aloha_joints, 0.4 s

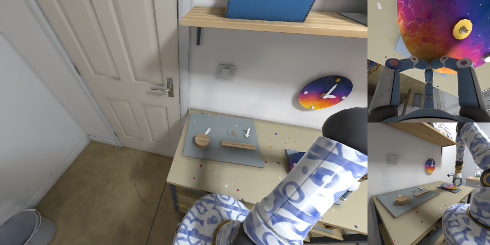R joints 23 35 -36 103 26 51 14, 354 -355 52, 0 0 -100, 8 -100 0, 9, tips 0 -11 131, 11 7 132, -12 7 132. Torso joints 523. Base. Camera 16 171 686, 65 17 -74, 25 -97 0
[0.399, 0.611, -0.635, 1.790, 0.451, 0.894, 0.249, 0.07, 0.000, -0.011, 0.131, 0.011, 0.007, 0.132, -0.012, 0.007, 0.132, 0.523, 0.000, 0.000, 0.000]

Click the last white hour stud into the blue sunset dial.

[0.404, 0.624, -0.626, 1.795, 0.461, 0.877, 0.244, 0.00, 0.000, 0.003, 0.120, -0.009, -0.004, 0.113, 0.008, -0.005, 0.113, 0.522, 0.000, 0.000, 0.000]
